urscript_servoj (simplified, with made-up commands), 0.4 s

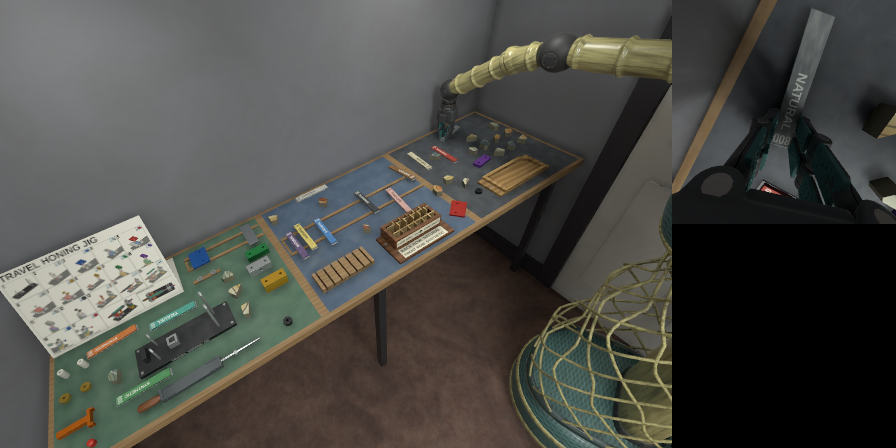R joints 88 15 -9 34 10 -55 -105, 957 -512 23, 0 -2 -100, -100 9 0, 24. Torso joints 826. Base. Camera 415 940 954, 49 -52 -71, -80 -59 -11
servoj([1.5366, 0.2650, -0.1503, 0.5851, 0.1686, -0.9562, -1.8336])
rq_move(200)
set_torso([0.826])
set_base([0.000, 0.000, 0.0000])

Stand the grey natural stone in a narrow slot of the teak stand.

servoj([1.6903, 0.2351, -0.1816, 0.7885, 0.2162, -0.9128, -1.7933])
rq_move(222)
set_base([0.000, 0.000, 0.0001])
